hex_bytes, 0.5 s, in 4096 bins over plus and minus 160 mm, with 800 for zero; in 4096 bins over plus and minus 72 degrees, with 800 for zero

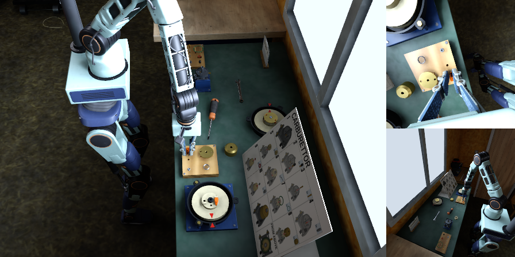R -31 1111 777, 0 100 0, -100 0 -1, 13. Camera 1160, -1 78 62, 100 1 0

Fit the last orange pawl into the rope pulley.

7FF80A800800800800FFF
